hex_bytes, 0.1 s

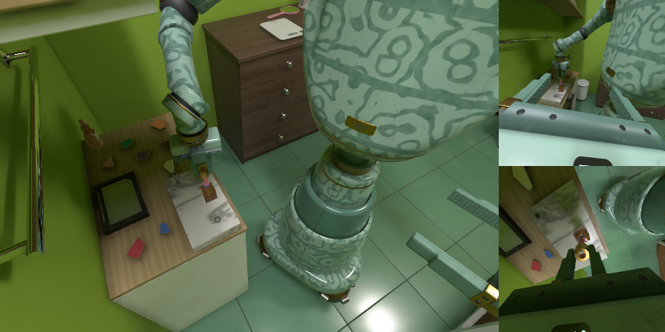R -126 514 410, 1 100 0, 97 -1 25, 25. L 246 296 151, -61 7 79, 79 12 60, 110. Base. Camera 676, -1 77 63, 100 1 0

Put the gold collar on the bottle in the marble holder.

804803869800800800FEE800800800800800800000800800800
